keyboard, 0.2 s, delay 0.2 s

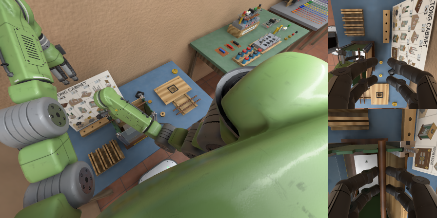R -260 691 323, -10 98 14, -56 -17 81, 7, tips 18 -11 146, 18 12 146, -18 12 146, -18 -11 146. L -403 423 382, 0 100 0, -55 0 83, 16, tips 19 16 146, 18 -16 147, -18 -16 147, -18 16 147. Base. Camera 1672, 0 88 47, 100 0 0

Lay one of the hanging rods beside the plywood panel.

R> r2 w1 x7 thumb 0 -5 2 index 0 7 3 middle 0 9 4 ring 0 -9 4
